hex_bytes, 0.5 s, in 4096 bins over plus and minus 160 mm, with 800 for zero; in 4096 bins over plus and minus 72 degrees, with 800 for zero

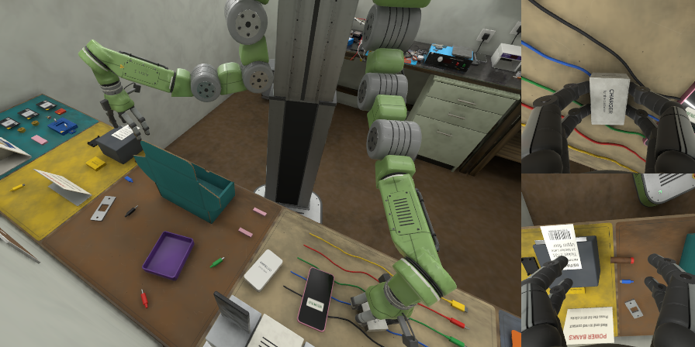R -461 571 735, 0 100 0, 84 0 -54, 109, tips 18 -63 147, 18 63 147, -18 63 147, -18 -63 147. L 290 695 164, 0 100 0, -100 0 -6, 43, tips 18 31 146, 18 -29 146, -18 -29 146, -18 30 146. Base. Camera 712, 1 74 67, 100 -2 0

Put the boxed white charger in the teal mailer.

8008008008008008002188008008008008008008008008008008008007F28185DB800800800C7A8007F38008008008008008107FE8007ED800800800800
